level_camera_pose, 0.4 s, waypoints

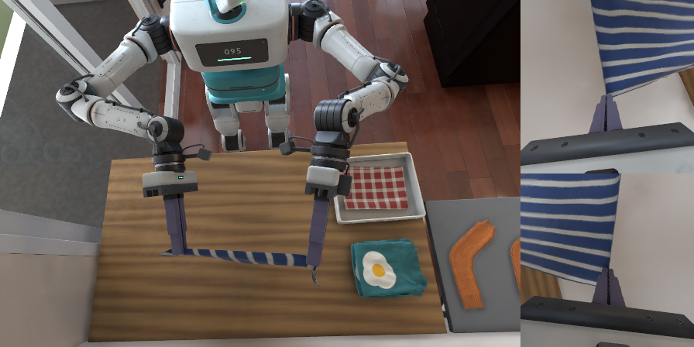R -219 619 30, 10 27 -96, -28 -91 -29, 2. L 61 545 8, -16 33 -93, 28 92 27, 2. Base. Camera 1899, -7 95 30, 100 7 0
R445655257510527404472409471002 L515636252484533407528592527002 B500500500

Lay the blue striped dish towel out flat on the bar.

R442647252511526404490404473004 L515640251485528405510596527000
